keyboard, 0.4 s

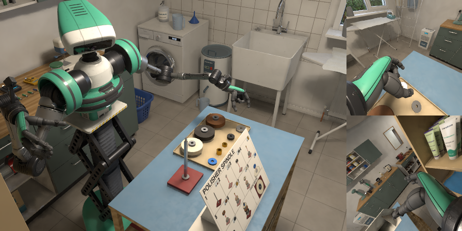R -359 558 684, 95 32 -3, -4 3 -100, 96, tips 15 -12 123, 21 106 124, 4 106 125, -13 107 122, -28 104 102. L 355 898 1324, 23 81 -53, -92 0 -40, 45, tips 15 -6 124, 16 -87 125, 6 -44 74, -10 -40 66, -22 -39 60. Base. Camera 1076, -1 58 81, 100 2 0

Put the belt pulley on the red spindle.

L> d5 f54 w16
